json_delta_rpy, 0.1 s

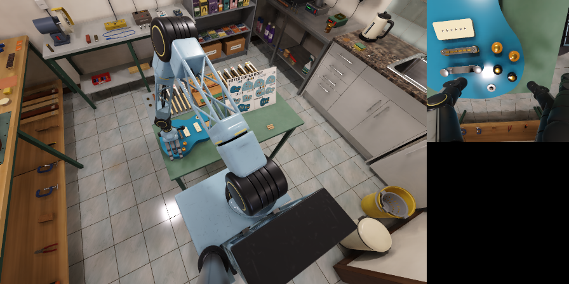R 622 146 110, 0 0 -100, -98 18 0, 129, tips 0 -78 176, 30 124 157, 0 74 178, -30 121 160. Camera -2 172 1119, 43 -23 -87, -48 -88 0

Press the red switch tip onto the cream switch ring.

{"arm": {"position": {"x": -10.1, "y": -17.8, "z": 0.2}, "rotation": {"roll": -0.2, "pitch": 0.2, "yaw": -2.5}, "grip": 0.76, "thumb": {"thumb_x": 0.0, "thumb_y": 1.5, "thumb_z": -0.2}, "middle": {"middle_x": 0.0, "middle_y": -3.2, "middle_z": -0.3}}}
